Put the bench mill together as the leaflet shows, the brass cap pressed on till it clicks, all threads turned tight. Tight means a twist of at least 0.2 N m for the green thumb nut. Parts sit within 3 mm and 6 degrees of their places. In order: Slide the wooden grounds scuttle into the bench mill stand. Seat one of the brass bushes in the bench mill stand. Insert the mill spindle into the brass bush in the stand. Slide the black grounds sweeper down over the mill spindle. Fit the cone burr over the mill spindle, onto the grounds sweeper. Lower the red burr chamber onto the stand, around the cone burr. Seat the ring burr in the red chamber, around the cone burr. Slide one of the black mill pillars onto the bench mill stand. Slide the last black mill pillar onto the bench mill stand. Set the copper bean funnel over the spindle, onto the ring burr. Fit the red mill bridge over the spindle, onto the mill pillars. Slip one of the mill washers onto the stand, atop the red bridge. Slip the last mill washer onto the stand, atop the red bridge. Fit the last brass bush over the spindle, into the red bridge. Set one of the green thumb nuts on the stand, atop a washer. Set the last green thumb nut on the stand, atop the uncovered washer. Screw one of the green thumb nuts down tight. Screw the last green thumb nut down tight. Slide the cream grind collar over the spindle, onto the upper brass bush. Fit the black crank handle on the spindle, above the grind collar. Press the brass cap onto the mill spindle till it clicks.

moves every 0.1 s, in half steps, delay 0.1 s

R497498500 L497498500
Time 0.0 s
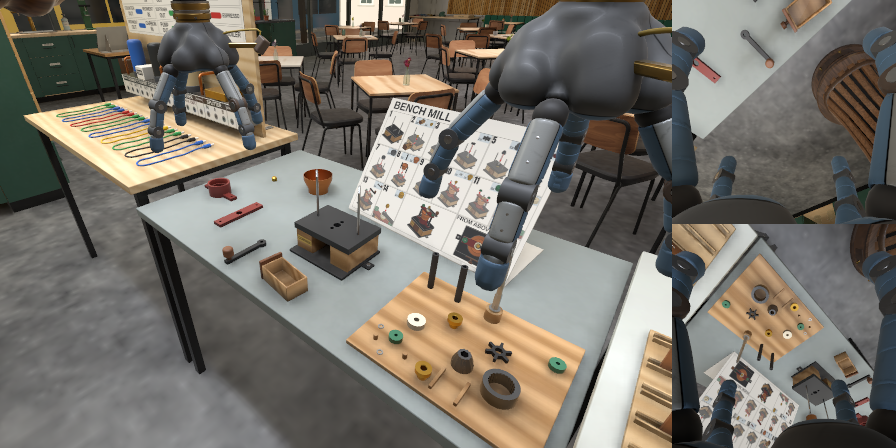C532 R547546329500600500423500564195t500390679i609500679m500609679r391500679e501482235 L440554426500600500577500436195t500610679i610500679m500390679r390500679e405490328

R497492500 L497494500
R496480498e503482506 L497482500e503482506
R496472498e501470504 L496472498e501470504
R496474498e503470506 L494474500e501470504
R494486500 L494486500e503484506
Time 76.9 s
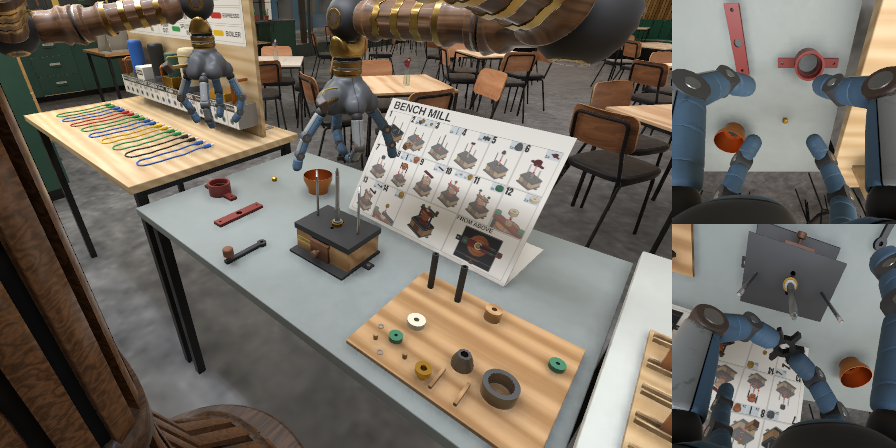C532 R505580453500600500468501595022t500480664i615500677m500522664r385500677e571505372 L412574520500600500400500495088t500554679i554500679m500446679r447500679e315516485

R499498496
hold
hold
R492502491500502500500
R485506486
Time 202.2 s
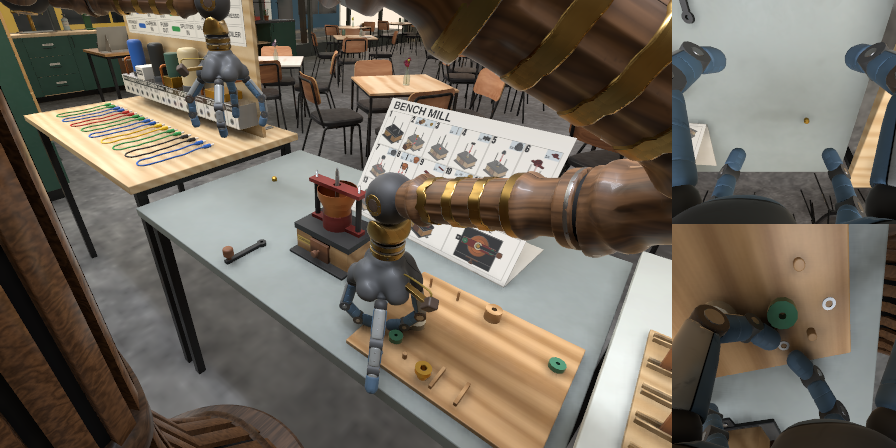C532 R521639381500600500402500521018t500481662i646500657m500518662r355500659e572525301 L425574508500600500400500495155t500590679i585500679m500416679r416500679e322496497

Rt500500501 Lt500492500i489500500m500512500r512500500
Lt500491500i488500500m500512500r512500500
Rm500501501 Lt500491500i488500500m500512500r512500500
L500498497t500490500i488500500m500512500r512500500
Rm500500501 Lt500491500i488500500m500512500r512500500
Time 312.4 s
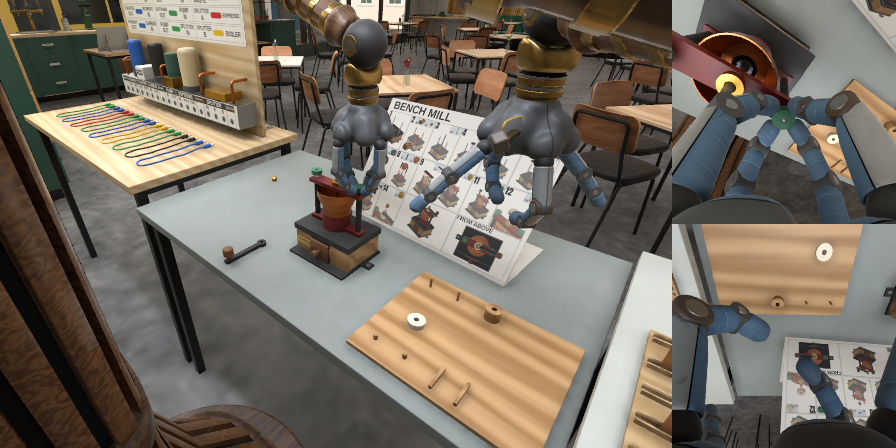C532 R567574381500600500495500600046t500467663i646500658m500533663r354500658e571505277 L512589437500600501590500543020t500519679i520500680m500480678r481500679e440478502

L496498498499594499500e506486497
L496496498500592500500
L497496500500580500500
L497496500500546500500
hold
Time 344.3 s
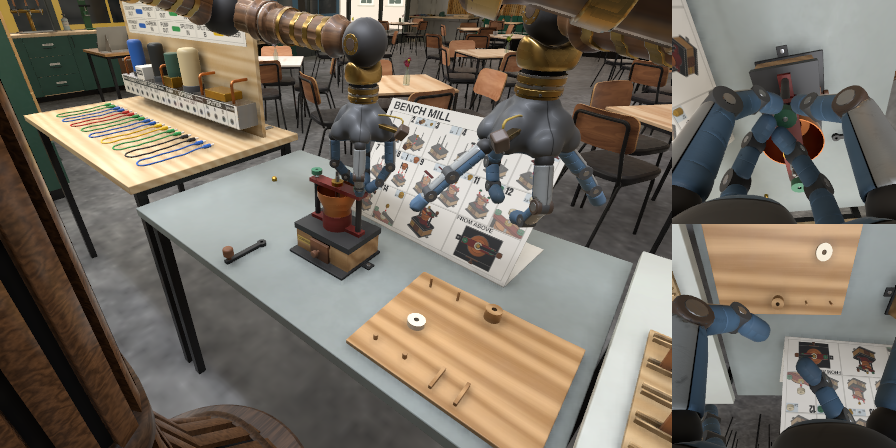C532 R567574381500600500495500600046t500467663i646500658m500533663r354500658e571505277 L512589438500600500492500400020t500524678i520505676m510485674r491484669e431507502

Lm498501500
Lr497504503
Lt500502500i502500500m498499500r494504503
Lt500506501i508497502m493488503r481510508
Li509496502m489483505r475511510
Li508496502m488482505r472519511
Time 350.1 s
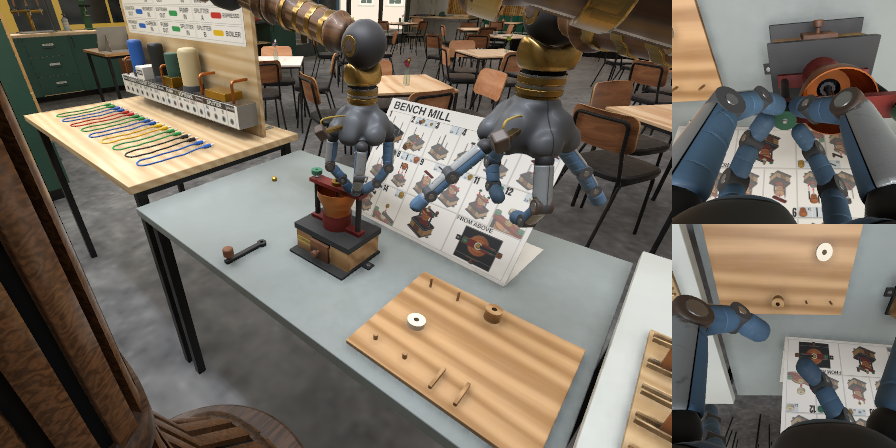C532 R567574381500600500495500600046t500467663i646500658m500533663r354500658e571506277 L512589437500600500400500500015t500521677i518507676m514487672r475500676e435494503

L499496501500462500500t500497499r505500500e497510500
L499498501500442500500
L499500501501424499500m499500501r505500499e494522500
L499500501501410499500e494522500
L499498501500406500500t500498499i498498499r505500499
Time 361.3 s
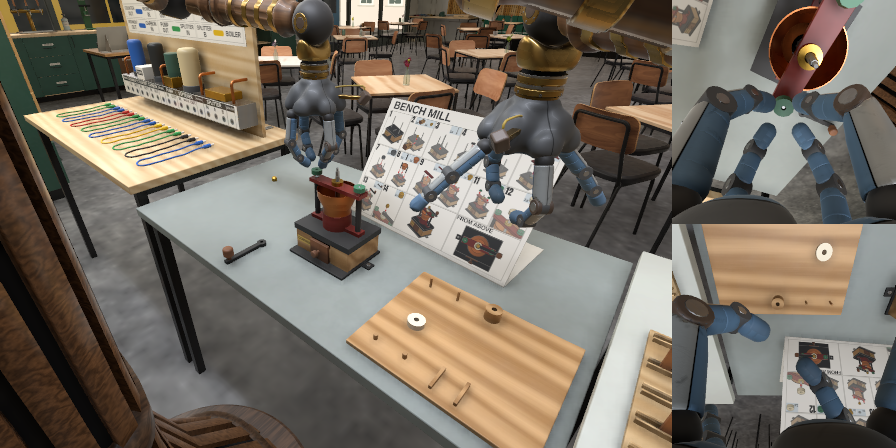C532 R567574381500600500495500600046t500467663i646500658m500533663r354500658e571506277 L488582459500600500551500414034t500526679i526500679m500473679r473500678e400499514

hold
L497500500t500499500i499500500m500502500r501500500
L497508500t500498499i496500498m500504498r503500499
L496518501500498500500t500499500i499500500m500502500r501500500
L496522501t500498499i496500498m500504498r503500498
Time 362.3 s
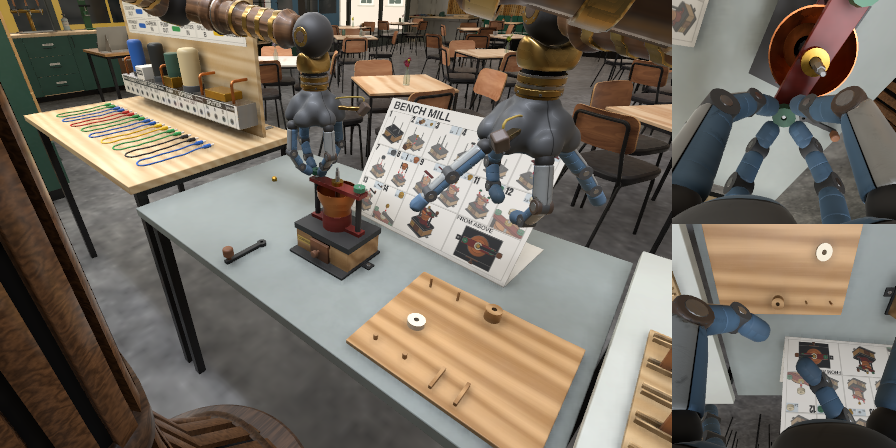C532 R567574381500600500495500600046t500467663i646500658m500533663r354500658e571506277 L487588459500600500552500415026t500524678i522500678m500478678r477500677e399503513

L497506500
hold
hold
Lt500501501
L496502501
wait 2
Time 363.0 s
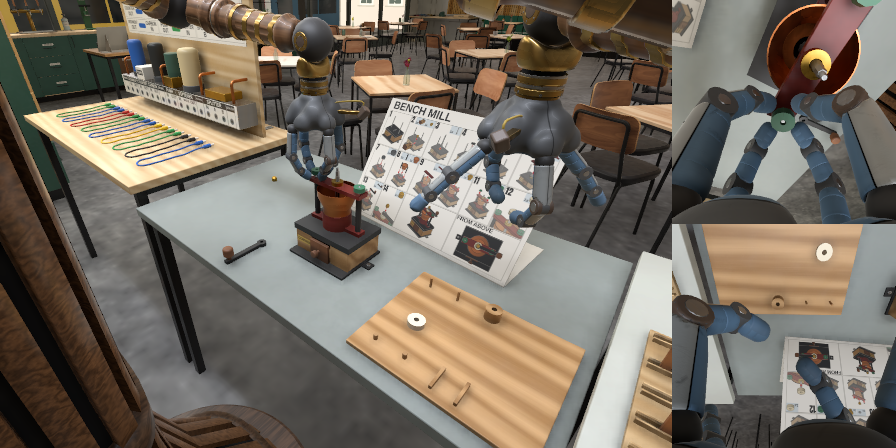C532 R567574381500600500495500600046t500467663i646500658m500533663r354500658e571506277 L487590459500600500552500415031t500525678i525500679m500474679r475500679e399504513

L497498500
L497494500t500502501
L497494500
Lt500501500
Lt500499500
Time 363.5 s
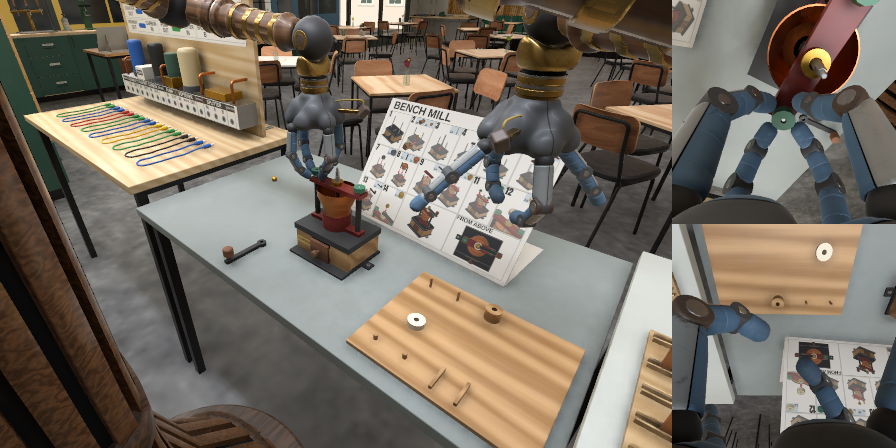C532 R567574381500600500495500600046t500467663i646500658m500533663r354500658e571506277 L487589459500600500552500415032t500526679i525500679m500474679r475500679e399503513

hold
Lt500497500i497500500m500503500r503500500
Lt500494500i495500500m500505500r505500500
Li495500500r505500500
Lt500494500i495500500m500505500r505500500
Lt500499500i499500500m500506500r505500500
Lt500497498i496500498m500503498r503500498
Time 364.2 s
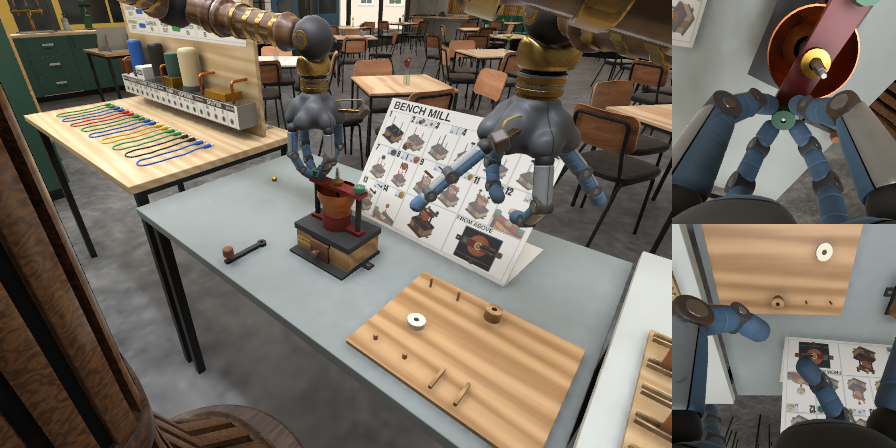C532 R567574381500600500495500600046t500467663i646500658m500533663r354500658e571506277 L487589459500600500552500415022t500520680i521500680m500478680r479500680e399503513

Lt500494496i491500495m500508495r508500495
Lt500490495i487500493m500512493r512500493
Lt500492496i490500495m500510495r509500495
L497498500500504500500
L497498500500514500500m501509495e503490503
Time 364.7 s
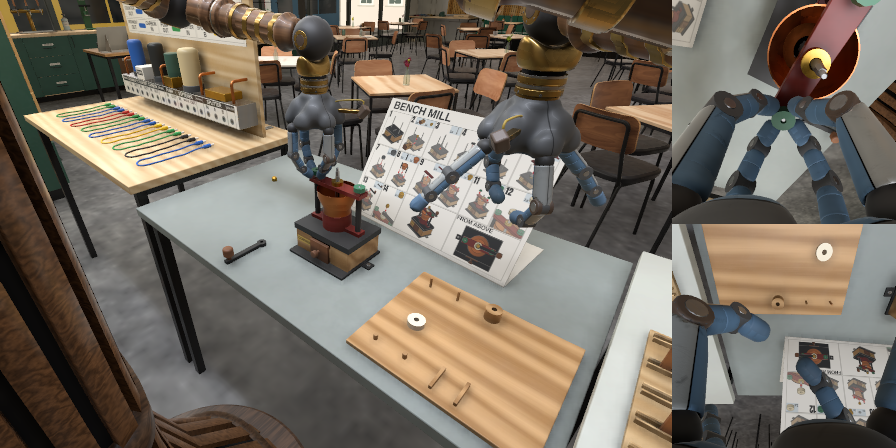C532 R567574381500600500495500600046t500467663i646500658m500533663r354500658e571506277 L487589459500600500552500414020t500519679i520500679m499480679r480500679e399503513

L497498500500532500500
L497498500500550500500e507476505
L497498500500570500500t500492496i489500495m501511495r510499495
L497498500500588500500t500491495i487501493m501513493r512500493e512464505
L497498500500596500500t500490495i486501493r513500493
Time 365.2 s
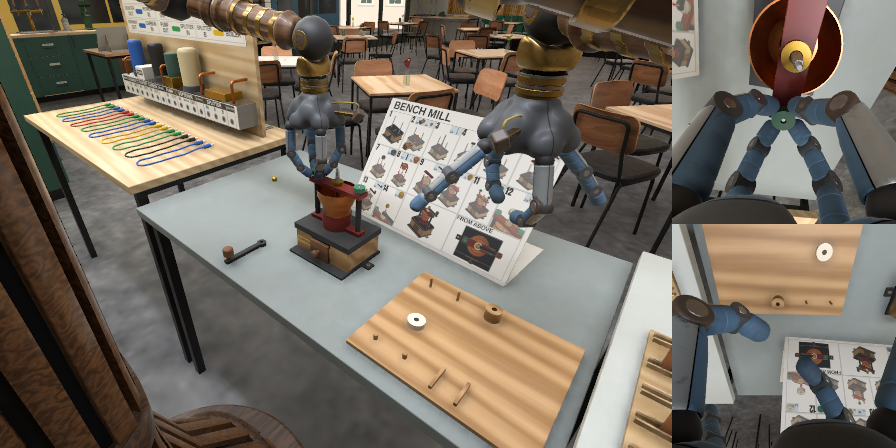C532 R567574381500600500495500600046t500467663i646500658m500533663r354500658e571506277 L487589459500600500507500400020t500519679i520500679m500479679r480500679e402496514

L497498500500596500500m501514493e515464502
L497498500500596500500
L497498500500598500500t500491495e514466501
L497496500500598500500
L497498500500596500500e511468501
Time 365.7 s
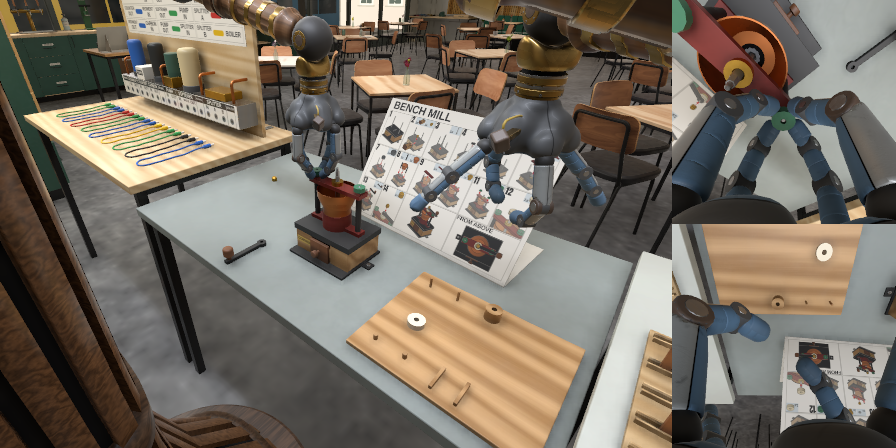C532 R567574381500600500495500600046t500467663i646500658m500533663r354500658e571505277 L487589459500600501424501435020t500519679i520500679m500480679r480500678e405487515

L497498500499596501500
L497496500499596501500e513470499
L499496499500596500500
L499498499500598500500e517472498
L497498500500598500500
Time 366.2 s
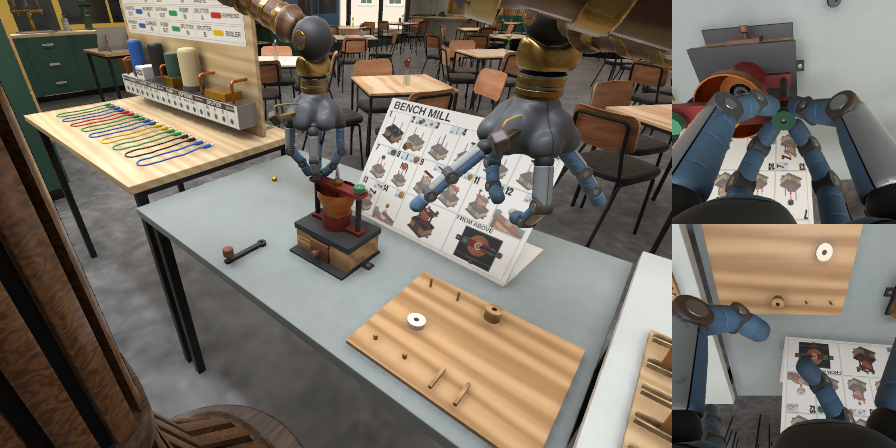C532 R567574381500600500495500600046t500467663i646500658m500533663r354500658e571506277 L487589459500600500402500521020t500520679i520500679m499480679r480501678e408478514

L497496500500596500500e511472498
L497496500500596500500
L496498498500596500500e514478495
L496496498500596500500
L496496498500598500500e516476494
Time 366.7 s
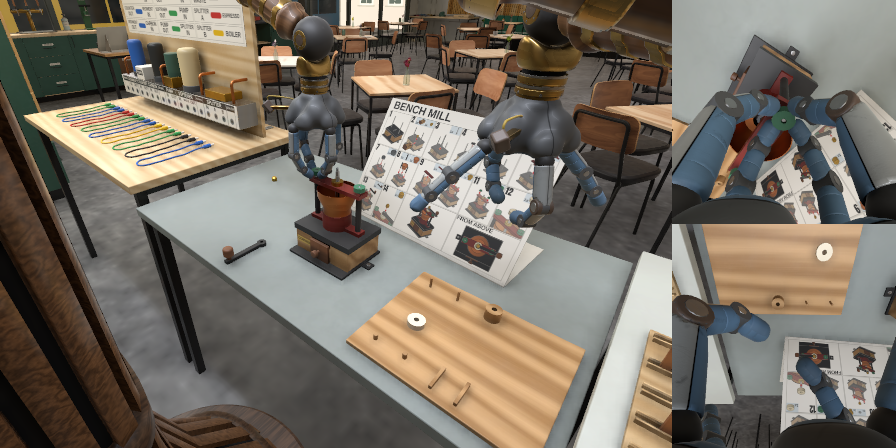C532 R567574381500600500495500600046t500467663i646500658m500533663r354500658e571506277 L487589460500600500458500591020t500520679i520500679m499480679r480501678e411472513

L496498498500598500500
L497496500500596500500e510480496
L497496500500594500500
L496498498500592500500e512482495
L496496498500592500500
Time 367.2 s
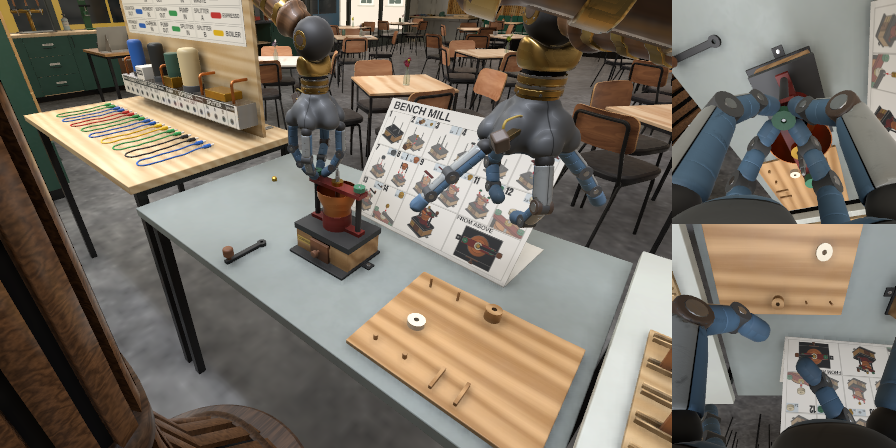C532 R567574381500600500495500600046t500467663i646500658m500533663r354500658e571506277 L487589459500600500547500589020t500520679i520500679m500480679r480501678e414466512

L497496500500592500500e512482495
L497496500499592499500
L497496500499594499500e510484493
L497496500500594500500
L497496500501592499500e510486493
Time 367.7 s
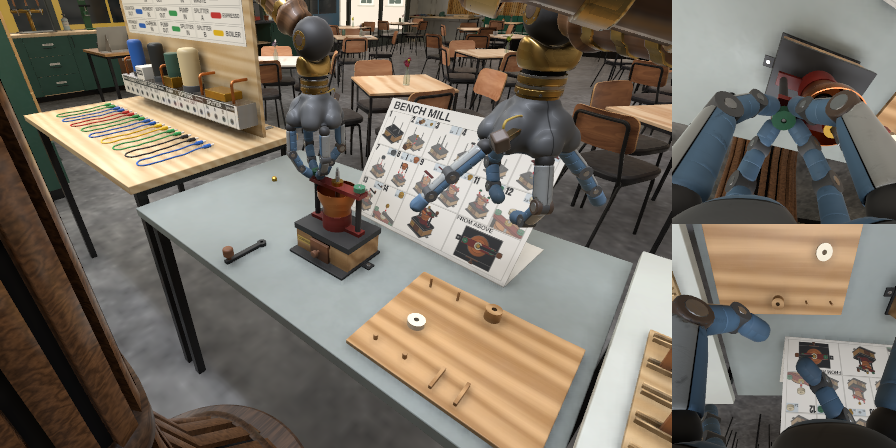C532 R567574381500600500495500600046t500467663i646500658m500533663r354500658e571506277 L487589459500600500598500519020t500520679i520500679m500480679r480501678e417461511

L497496500500586500500
L497496500500552500500
L497496500500518500500
Lt500492496i489501494m501511494r510499495
Lt500493497i491501495m501509495r508499496
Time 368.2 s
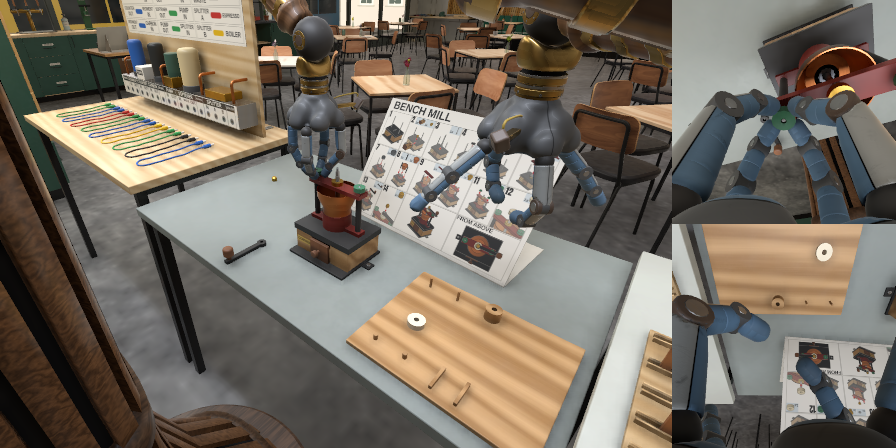C532 R567574381500600500495500600046t500467663i646500658m500533663r354500658e571506277 L487589459500600500595500469020t500520679i520500679m500480679r480500678e418460510

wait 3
L497494500
hold
hold
Lt500494497i492500496m501508496r508500496
Lt500498499i497500499m500503499r503500499
Lt500501500i501500500m500499500r499500500
Lt500502500i501500500m500499500r499500500
Li502500499m500498499r498500499
Lt500502500i502500500m500498500r498500500
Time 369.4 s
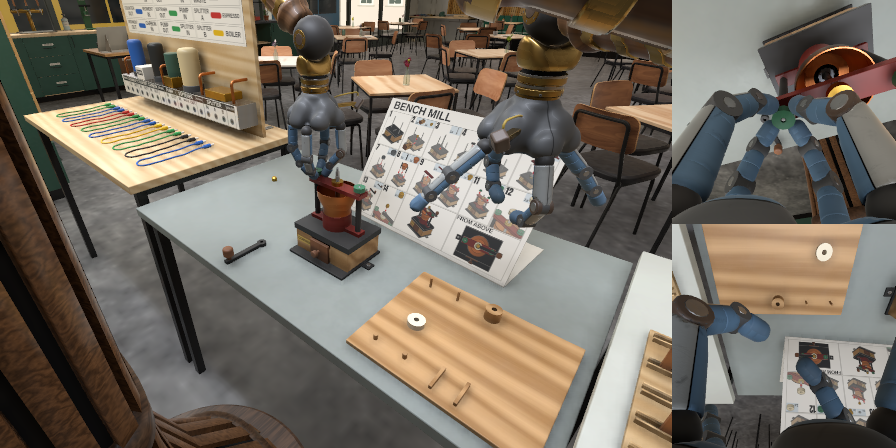C532 R567574381500600500495500600046t500467663i646500658m500533663r354500658e571506277 L487588459500600500595500470024t500521679i522500679m500478679r478500679e418459510

Lt500504500i504500500m500496500r496500500
Li503500500m500498500r497500500
hold
hold
L497500500499498499500
L497500500499492499500
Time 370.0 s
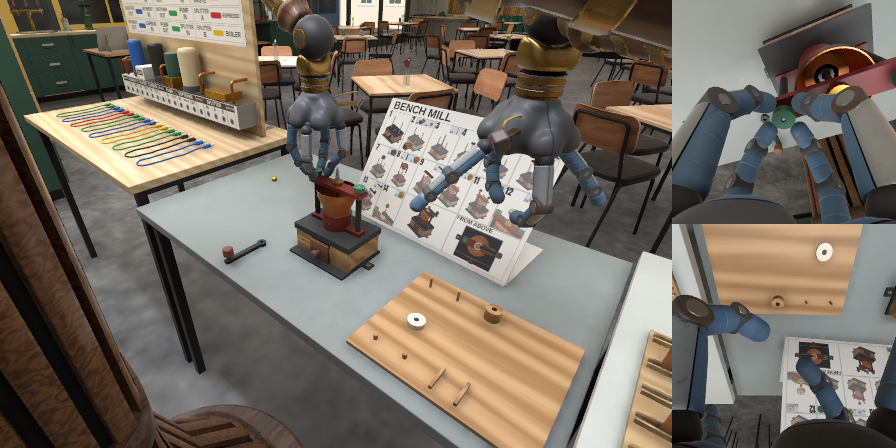C532 R567574381500600500495500600046t500467663i646500658m500533663r354500658e571506277 L487588459500600500595500470031t500525679i525500679m500475679r475500679e417460510

L497498500500482500500e504500499
L499498499500462500500
L499498499500444500500
L497500500500424500500e496514504
L496500501501410499500
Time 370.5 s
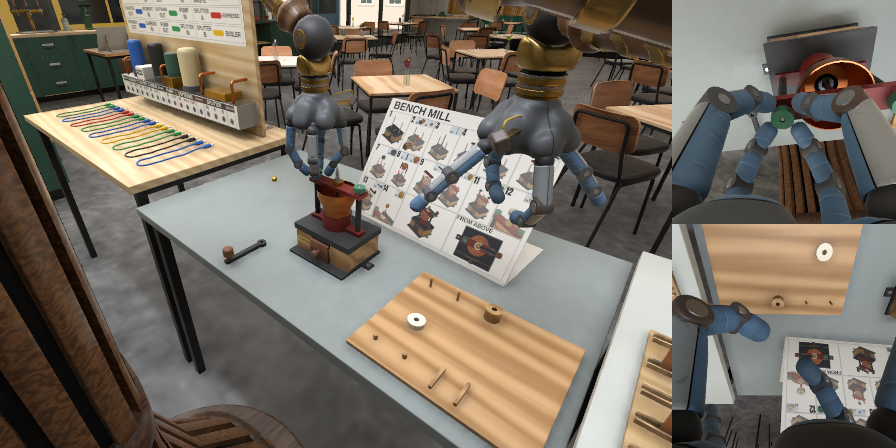C532 R567574381500600500495500600046t500467663i646500658m500533663r354500658e571506277 L488588459500600500600500505031t500526679i526500679m500475679r475500679e416461511

L496500498501406499500e496516504
L496498498500404500500
L497498500500404500500e496518504
L499500501500404500500
L497500500500404500500e491522505
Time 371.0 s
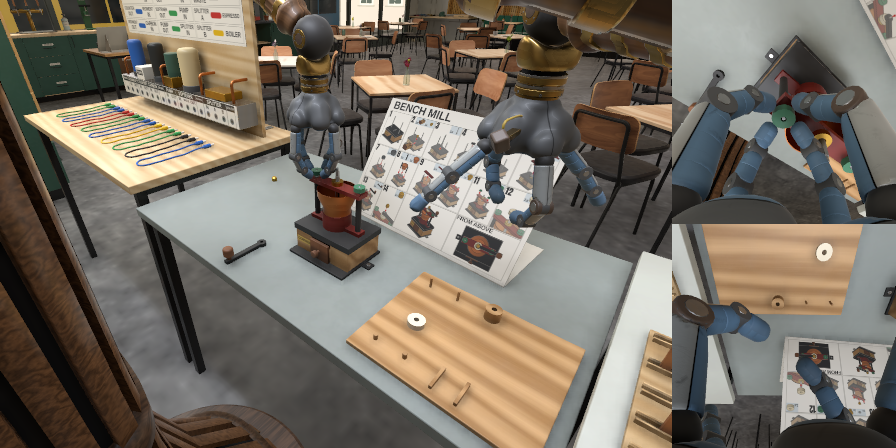C532 R567574381500600500495500600046t500467663i646500658m500533663r354500658e571505277 L488588459500600500557500582031t500526679i526500679m500475679r475500679e414466512

L496500498500404500500e491518505
L497498500500404500500
L499498499500404500500e491522505
L499500499500404500500
L497498500501404499500e494520503
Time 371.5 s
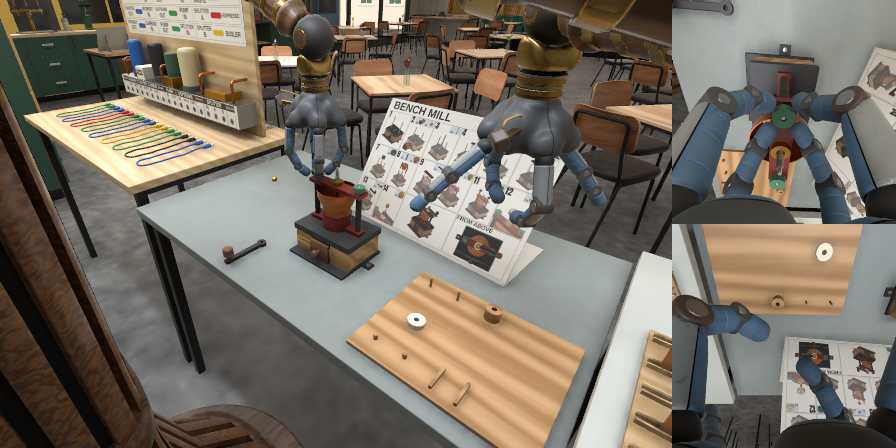C532 R567574381500600500495500600046t500467663i646500658m500533663r354500658e571506277 L488588459500600500469500595031t500526679i526500679m500475679r475500679e411472513

L497500500501404499500
L497500500499404499500e491524502
L497500500499404499500
L496498498500406500500
L496498498500406500500e491526502
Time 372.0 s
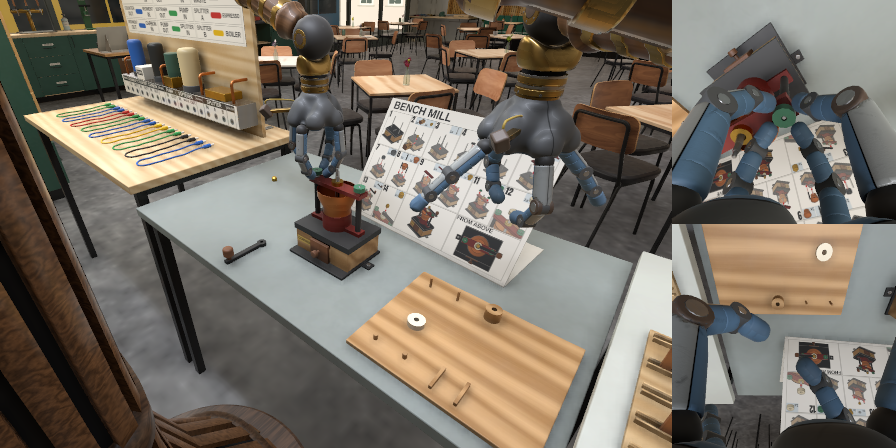C532 R567574381500600500495500600046t500467663i646500658m500533663r354500658e571506277 L488589459500600500406500533031t500526679i526500679m500475679r475500679e408478514

L497500500500404500500
L497500500500404500500e489530502
L497498500500404500500e489526502
L497500500500404500500
L497500500501404499500e492532500
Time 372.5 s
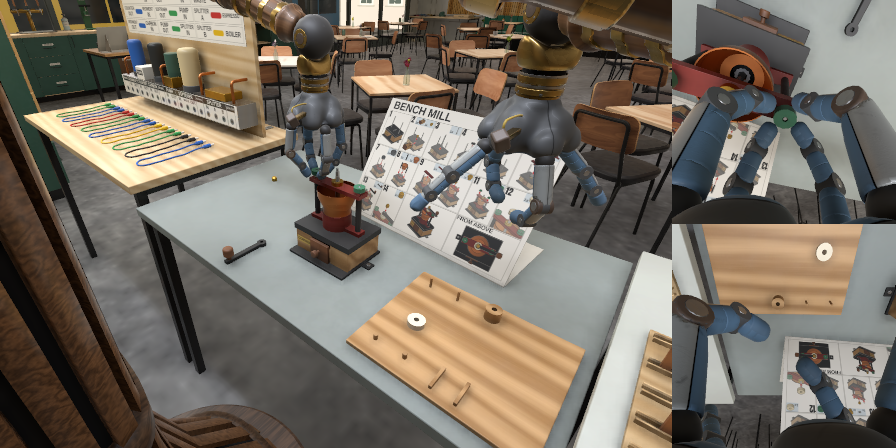C532 R567574381500600500495500600046t500467663i646500658m500533663r354500658e571506277 L487588459500600500417500445031t500526679i526500679m500475679r475500679e405486515

L497498500501404499500
L497498500499404499500e490530498
L497500500499404499500
L497498500500404500500
L496500498500404500500e493534495
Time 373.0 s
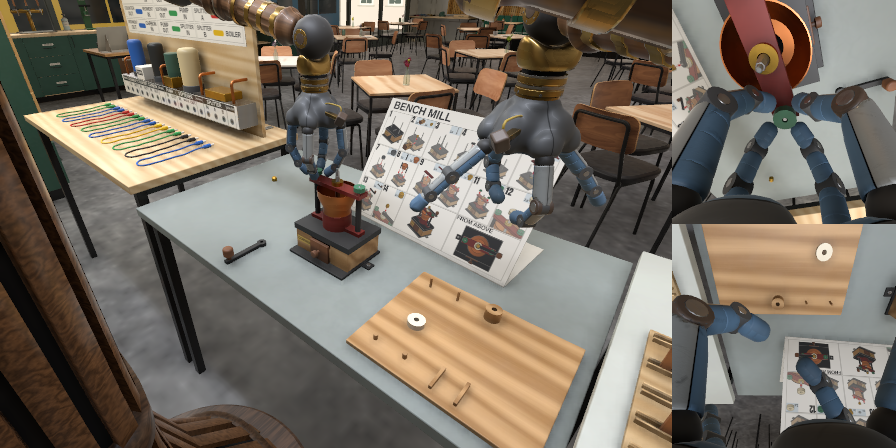C532 R567574381500600500495500600046t500467663i646500658m500533663r354500658e571506277 L488588459500600500494500400031t500526679i526500679m500475679r475500679e402495514

L497500500501404499500
L497498500501424499500
L496500498500462500500
L497500500
hold
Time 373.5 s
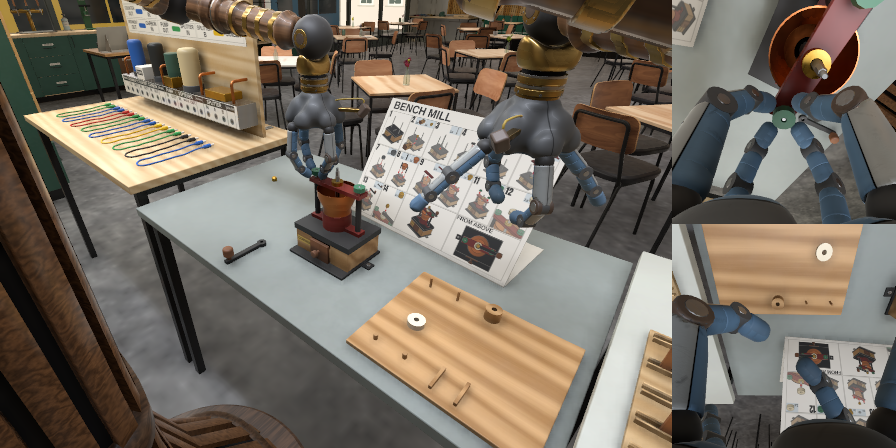C532 R567574381500600500495500600046t500467663i646500658m500533663r354500658e571506277 L487589459500600500554500416031t500526679i526500679m500475679r475500679e400501513

hold
hold
hold
L496500498
hold
L497500500
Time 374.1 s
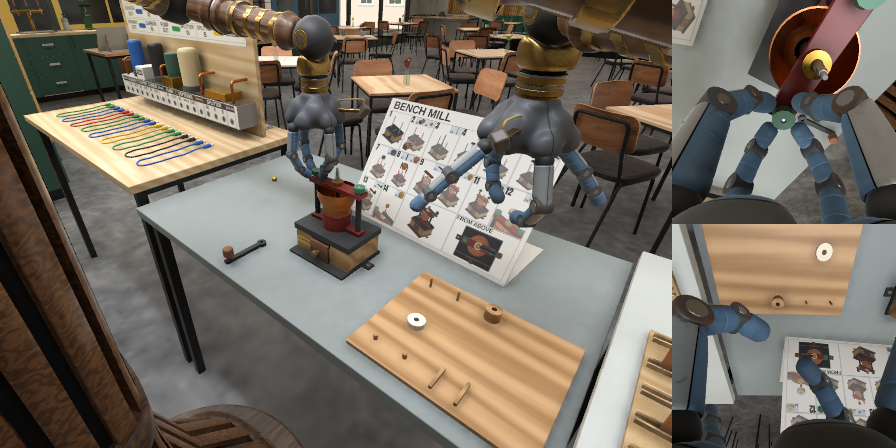C532 R567574381500600500495500600046t500467663i646500658m500533663r354500658e571506277 L487589459500600500554500416031t500526679i526500679m500475679r475500679e400502513

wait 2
Lt500497499i498500500m500502500r502500500
Lt500494499i495500500m500505500r504500500
Lr504500500
Lt500495500i495500500m500505500r505500500
Lt500498500i495500500m500501500r505500500
Lt500501500i495500500r500500499
